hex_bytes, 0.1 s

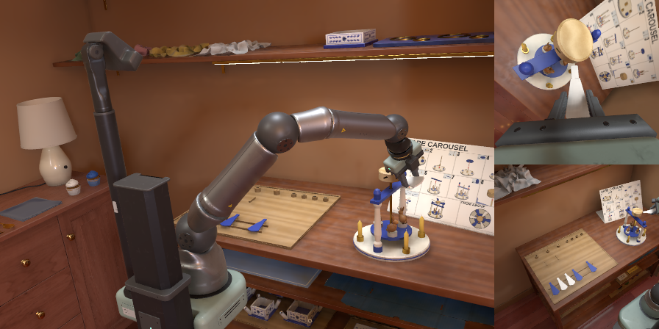R 444 540 1334, 34 85 41, 80 -49 35, 36. Camera 1594, -3 32 95, 100 10 0

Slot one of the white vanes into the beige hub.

8157FE80B800800800FFF
